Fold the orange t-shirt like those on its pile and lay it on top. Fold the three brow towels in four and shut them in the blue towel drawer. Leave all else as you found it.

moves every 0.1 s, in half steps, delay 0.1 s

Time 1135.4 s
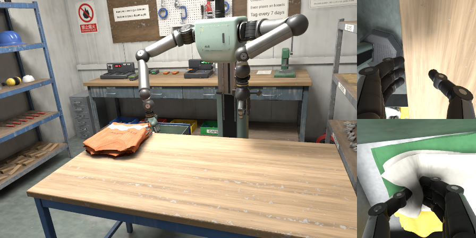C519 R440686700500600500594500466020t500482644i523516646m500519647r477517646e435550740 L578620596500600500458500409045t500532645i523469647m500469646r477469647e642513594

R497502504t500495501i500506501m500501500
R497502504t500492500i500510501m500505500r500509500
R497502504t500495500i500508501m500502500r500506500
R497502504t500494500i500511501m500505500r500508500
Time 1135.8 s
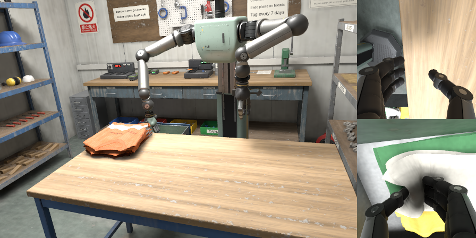C519 R439686700500600500594500466030t500475645i523521646m500523646r477523646e435550741 L578620596500600500458500409045t500532645i523469647m500469646r477469647e642513594

R498502502t500498500
R498502502t500496500i500512501m500507500r500509500
Rt500498500r500506500
R500500502t500495500i500512500m500509500r500509500
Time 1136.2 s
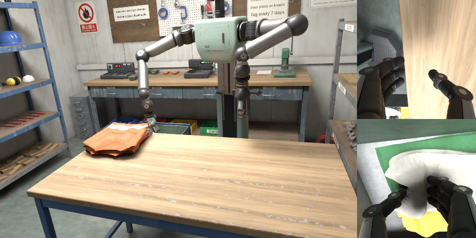C519 R439686701500600500594500466039t500471645i523529646m500528646r477530646e435550741 L578620596500600500458500409045t500532645i523469647m500469646r477469647e642513594

R498500502t500497500i500508500m500506501r500506500
Rt500494500i500510500m500509501r500508500
R500502502t500496500m500506501
R500500502t500494500i500509500m500508500r500508500
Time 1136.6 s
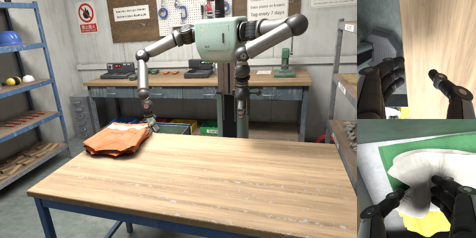C519 R438686701500600500594500466051t500467645i523537646m500536647r477536646e435550741 L578620596500600500458500409045t500532645i523469647m500469646r477469647e642513594

R498500502t500496500i500506500m500505500r500505500
R498500502t500494500i500508500m500508500r500508500
R498500502t500496500i500506501m500505500r500505501
R498500502t500493500i500508500m500508500r500507500
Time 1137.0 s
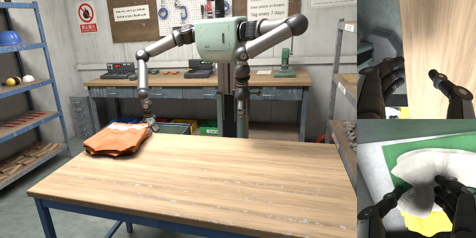C519 R437686701501600500594499466062t500462645i523543646m500542646r477542646e435550741 L578620596500600500458500409045t500532645i523469647m500469646r477469647e642513594

R500498502t500496500i500505500m500505500r500504500
R502484502t500494500i500506500m500506500r500506500
R502468500r500504500
R502458500t500496500i500504500m500504500r500504500
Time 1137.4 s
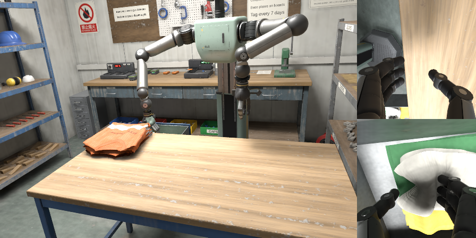C519 R437684701500600500594500466073t500457645i523548646m500548646r477548646e434549742 L578620596500600500458500409045t500532645i523469647m500469646r477469647e642513594

R504456503t500499500i500501500m500499500r500499500
R509450508500492500500t500501500i500495500m500495500r500495500e491466517
R514446511500484500500t500503500
R518444511500482500500t500503500i500495500m500495500r500494500
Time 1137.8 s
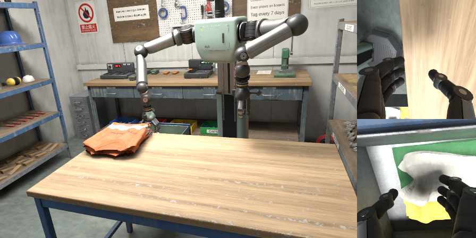C519 R438674702500600500595500470074t500455645i523548646m500547646r477547646e433542747 L578620596500600500458500409045t500532645i523469647m500469646r477469647e642513594

R518444513502482500500t500504500i500495500m500495500r500495500
R518444511500480500500t500504500i500495500m500495500r500495500
R518444511500480500500t500504500i500495500m500495500r500495500
R518444513500480500500t500504500i500495500m500495500r500495500
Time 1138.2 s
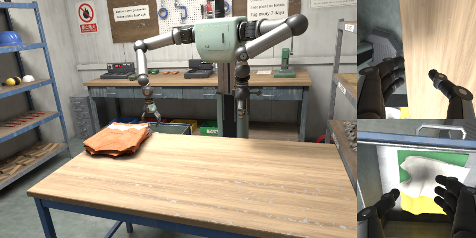C519 R442662705500600500599500484065t500459645i523543646m500541646r477541646e432535754 L578620596500600500458500409045t500532645i523469647m500469646r477469647e642513594

R518446511500482500500t500505500i500495500m500495500r500495500
R518446511500482500500t500505500i500495500m500495500r500495500
R516448511500482500500i500495500m500495500r500495500
R511466508500488500500t500501500i500499500m500500501r500500501
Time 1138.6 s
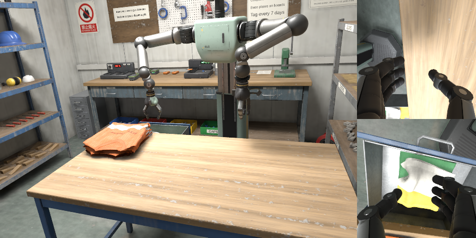C519 R445650707500600500600500498055t500464645i523537646m500536646r477536646e432530762 L578620596500600500458500409045t500532645i523469647m500469646r477469647e642513594

Rt500504499i500498500m500498500r500498500
Rt500501500
Rt500502500
Rt500507499i500496500m500496500r500496500
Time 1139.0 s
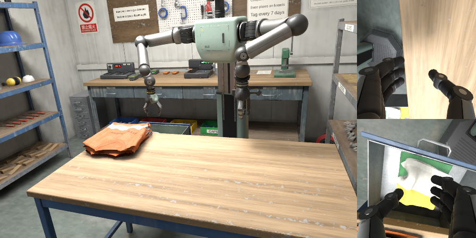C519 R446648708500600500600500501051t500466645i523535646m500534646r477534646e433529765 L578620596500600500458500409045t500532645i523469647m500469646r477469647e642513594

Rt500499500i500498500m500499500r500499500
R500500500500494500500t500499500i500500501
R494500499500482500500i500499500
R490502498500474500500m500499500e497496483
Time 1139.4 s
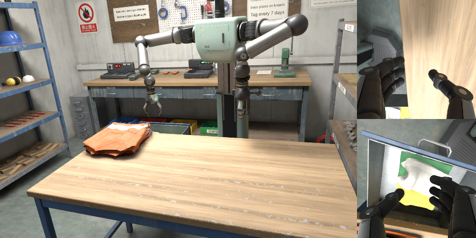C519 R446648707500600500600500505048t500467645i523534647m500533646r477532646e433529764 L578620596500600500458500409045t500532645i523469647m500469646r477469647e642513594

R486502498500472500500
R483502495500474502500t500500501r500499500
R482504497500474500500i500499500
R482504497500472500500t500502500
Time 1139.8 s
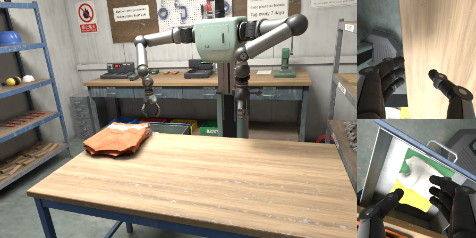C519 R442649706500600500597500525048t500466645i523533647m500532646r477532646e432528763 L578620596500600500458500409045t500532645i523469647m500469646r477469647e642513594

R481504494500472502500t500501500i500499500
R479506494500472502500i500499500m500499500r500499500
R479506494500472500500
R481506494500474500500t500501500i500499500r500499500
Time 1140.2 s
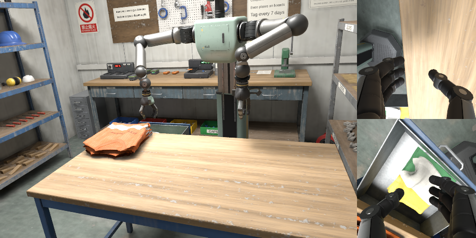C519 R438650705500600500589500545047t500467645i523532647m500531647r477531646e432528761 L578620596500600500458500409045t500532645i523469647m500469646r477469647e642513594

R483506495500474500500i500499500
R485508495500472500500t500502500
R485508493500472500500t500501500i500499500m500499500r500499500
R487508492500474502500e500514490
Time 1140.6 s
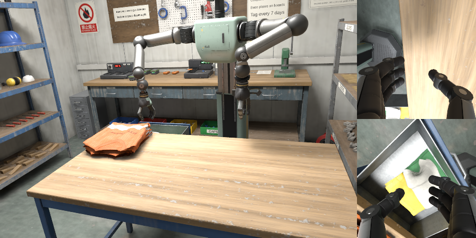C519 R433652704500600500578499563045t500468645i523531647m500531647r477531646e431528758 L578620596500600500458500409045t500532645i523469647m500469646r477469647e642513594

R491510492498474502500e502518500
R492514497498474502500e501512496
R491518494495474503500e499506486
R491522492495474503500e499510484
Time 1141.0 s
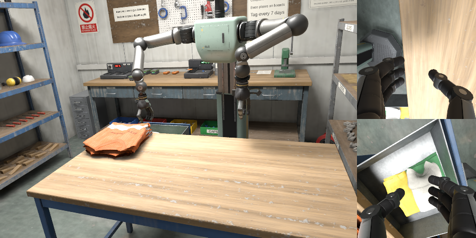C519 R431655702500600499564501577045t500468645i523531647m500530647r477530646e431531757 L578620596500600500458500409045t500532645i523469647m500469646r477469647e642513594

R492524490498474502500e499512484
R492524490498474502500e498510477
R493526493496474501500
R493524493496474501500
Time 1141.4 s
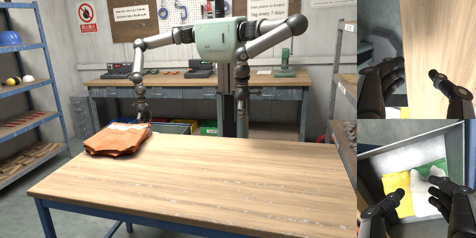C519 R429661700499600496547504588045t500468645i523530647m500530647r477530646e431533754 L578620596500600500458500409045t500532645i523469647m500469646r477469647e642513594

R493524495497474504500
R495522493497474504500e502520488
R497520495496474501500e503520494
R497516495496474501500e503514496
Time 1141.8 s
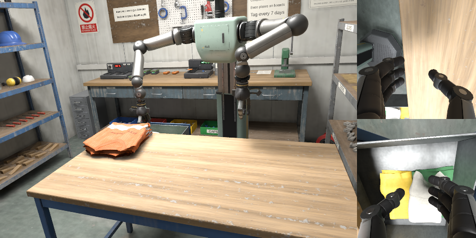C519 R427666698499600494529506596045t500468645i523530647m500530647r477530646e431536751 L578620596500600500458500409045t500532645i523469647m500469646r477469647e642513594

R496512497498474502500
R498508498498480502500
hold
hold
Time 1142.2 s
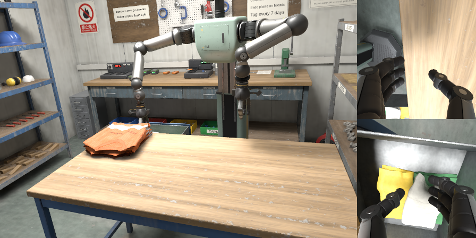C519 R426669697499600492513508599045t500468645i523530647m500530647r477530646e432538750 L578620596500600500458500409045t500532645i523469647m500469646r477469647e642513594

hold
R504508503
R504520501
R504530501
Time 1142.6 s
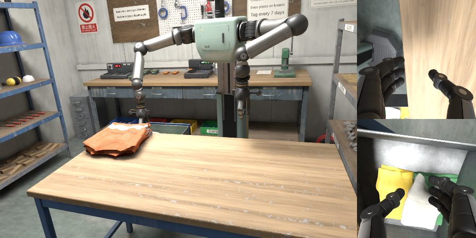C519 R427671697499600492513508599045t500468645i523530647m500530647r477530646e432538750 L578620596500600500458500409045t500532645i523469647m500469646r477469647e642513594

R504534501
R506540501
R506542501
R506540501
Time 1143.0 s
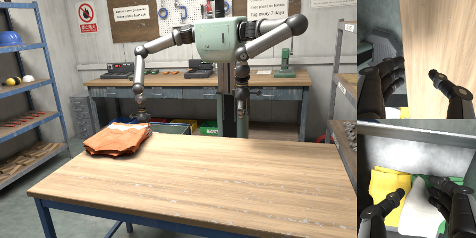C519 R427679697499600492513508599044t500468645i523530647m500530647r477530646e433543746 L578620596500600500458500409045t500532645i523469647m500469646r477469647e642513594

R504536503
R504528503
R504518501
R504510501
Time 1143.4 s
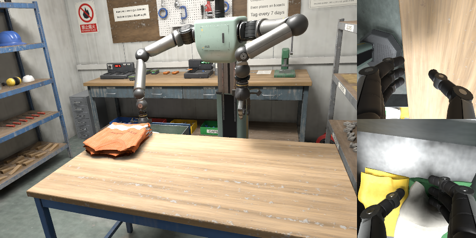C519 R428686697499600492513508599044t500468645i523530647m500530647r477530646e434549743 L578620596500600500458500409045t500532645i523469647m500469646r477469647e642513594

hold
R500498502
Rt500502500i500498500m500498500r500499500
Ri500499500m500499500
Rt500505499i500498500m500498500r500498500
Rt500502500r500499500
Rt500502500m500499500
